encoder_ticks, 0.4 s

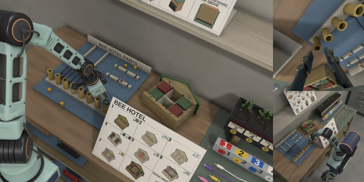R joints -34 29 -34 126 15 13 24, 495 -23 120, 29 -19 -94, 54 84 0, 38. Torso joints 447. Base. Camera -168 -488 1201, 57 27 -78, 53 -84 9
1665,2384,1664,3479,2224,2198,2321,38,447,0,0,2048

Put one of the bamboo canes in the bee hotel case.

1671,2392,1670,3473,2227,2201,2320,38,447,0,0,2048
